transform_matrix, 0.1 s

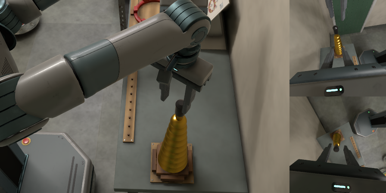R 641 -131 438, 0 0 -100, -83 56 0, 52. L 662 42 400, -1 -70 -71, -100 1 0, 33. Base. Camera 581 -588 1134, -2 56 -83, 100 3 0
right matrix: -0.564 -0.826 -0.001 0.641 -0.826 0.564 -0.001 -0.131 0.001 0.000 -1.000 0.438; gripper: 0.052
left matrix: -0.002 -1.000 -0.007 0.662 -0.709 0.006 -0.705 0.042 0.705 0.003 -0.709 0.400; gripper: 0.033
base: 0.000 0.000 0.000

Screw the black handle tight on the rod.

right matrix: -0.564 -0.826 -0.004 0.593 -0.826 0.564 -0.002 -0.177 0.004 0.003 -1.000 0.455
left matrix: -0.003 -1.000 -0.005 0.662 -0.710 0.005 -0.704 0.042 0.704 0.002 -0.710 0.400
